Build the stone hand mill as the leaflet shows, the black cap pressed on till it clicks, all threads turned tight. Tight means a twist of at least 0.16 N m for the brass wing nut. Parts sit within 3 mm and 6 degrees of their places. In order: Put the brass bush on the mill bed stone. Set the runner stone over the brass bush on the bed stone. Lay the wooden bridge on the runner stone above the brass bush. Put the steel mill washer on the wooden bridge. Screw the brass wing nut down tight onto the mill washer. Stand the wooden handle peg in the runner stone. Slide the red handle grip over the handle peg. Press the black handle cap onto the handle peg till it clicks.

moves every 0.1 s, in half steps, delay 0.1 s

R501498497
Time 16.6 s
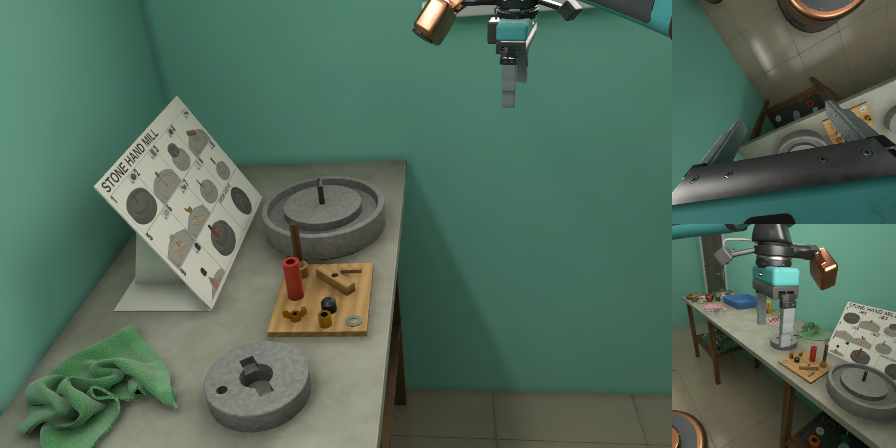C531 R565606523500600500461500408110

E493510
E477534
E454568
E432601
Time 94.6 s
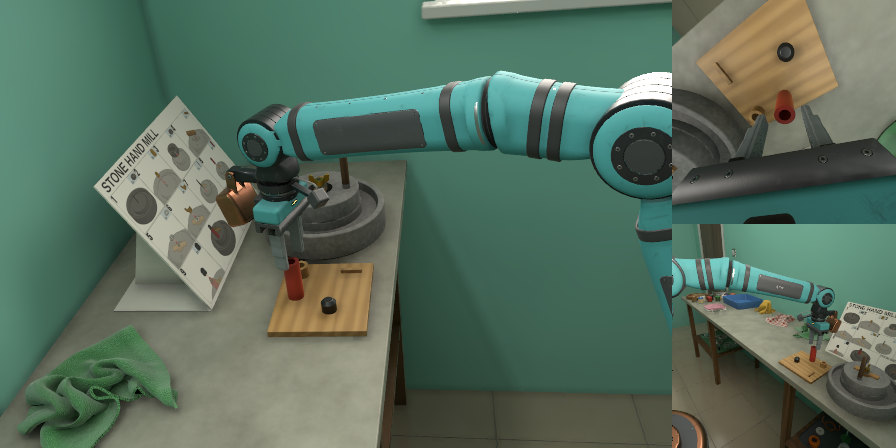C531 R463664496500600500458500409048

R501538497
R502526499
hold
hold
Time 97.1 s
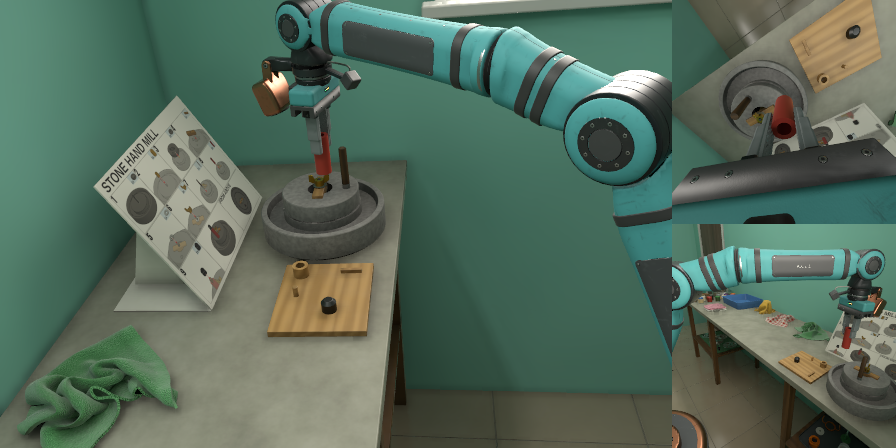C531 R482626542499600500458499409028

R550460605
R536494574
R523516545
R511522519
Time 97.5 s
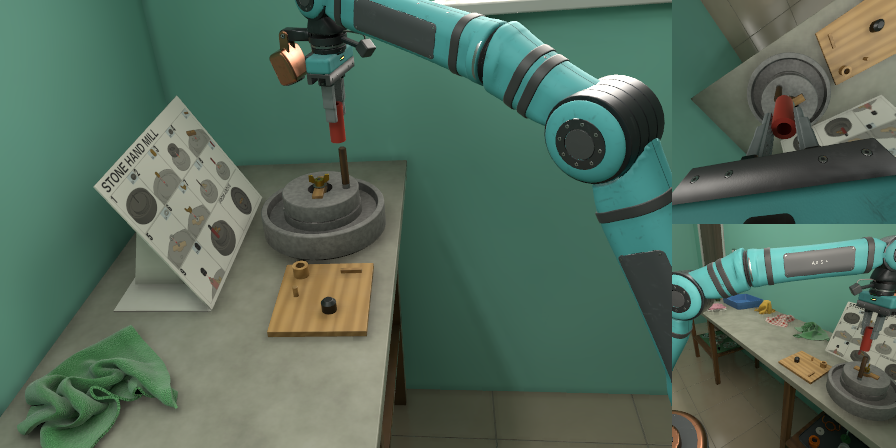C531 R488623556500600500458499409028

R505514506
hold
hold
hold
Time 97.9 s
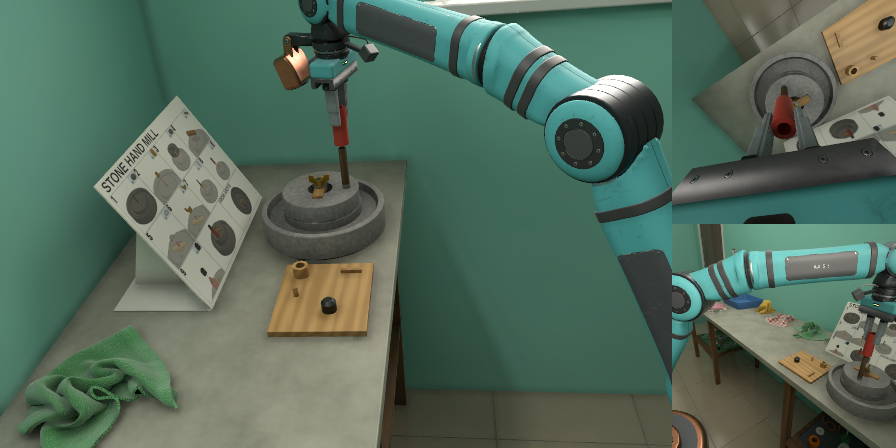C531 R488625557500600500458500409028

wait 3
R500496496
hold
hold
R500504496
R500512496
R500522496
R503532497
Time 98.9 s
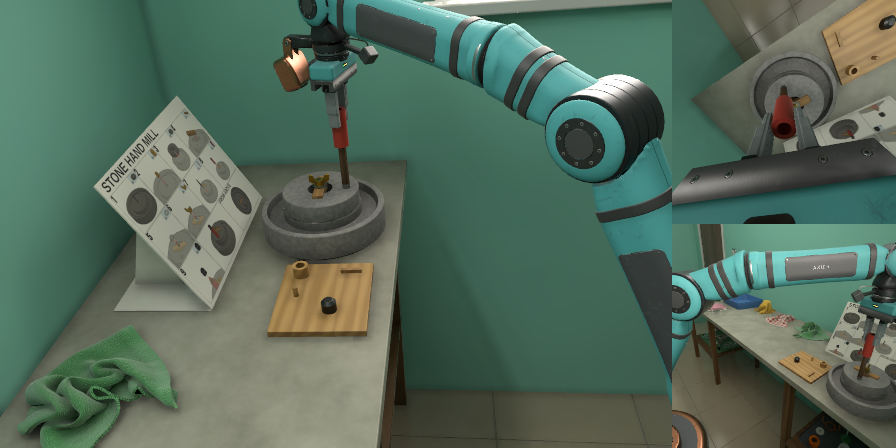C531 R488627557500600500458500409028

R503554497
R501572497
R499598498
R497612499
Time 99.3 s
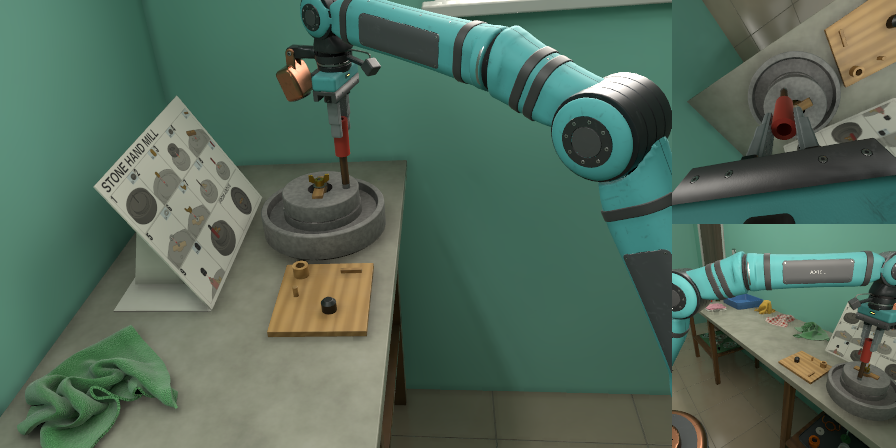C531 R489634557499600501458500409028

R499604498
R499586498
R499568498
R499554498
